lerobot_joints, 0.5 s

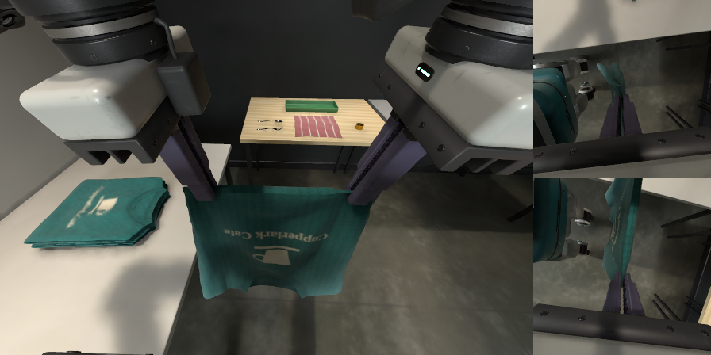R joints 118 37 -75 119 -60 101 -4, 322 -109 387, 12 7 -99, 99 4 12, 6. L joints 132 38 -89 120 -54 92 -3, 315 104 386, 12 -6 -99, 99 4 12, 6. Torso joints 401. Base. Camera 153 6 573, 71 5 -70, 7 -100 0
{"right_j1.pos": 118.3, "right_j2.pos": 37.2, "right_j3.pos": -74.6, "right_j4.pos": 119.1, "right_j5.pos": -60.3, "right_j6.pos": 101.1, "right_j7.pos": -4.0, "right_grip.pos": 5, "left_j1.pos": 132.2, "left_j2.pos": 37.8, "left_j3.pos": -89.0, "left_j4.pos": 119.9, "left_j5.pos": -54.2, "left_j6.pos": 91.6, "left_j7.pos": -3.4, "left_grip.pos": 5, "t1.pos": 401.0, "forward.pos": 0.0, "left.pos": 0.0, "turn_left.pos": 0.0}

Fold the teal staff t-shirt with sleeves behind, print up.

{"right_j1.pos": 118.3, "right_j2.pos": 37.2, "right_j3.pos": -74.6, "right_j4.pos": 119.0, "right_j5.pos": -60.2, "right_j6.pos": 101.2, "right_j7.pos": -4.0, "right_grip.pos": 6, "left_j1.pos": 132.1, "left_j2.pos": 37.8, "left_j3.pos": -89.0, "left_j4.pos": 120.0, "left_j5.pos": -54.2, "left_j6.pos": 91.6, "left_j7.pos": -3.4, "left_grip.pos": 6, "t1.pos": 401.0, "forward.pos": -0.1, "left.pos": 0.0, "turn_left.pos": 6.8}
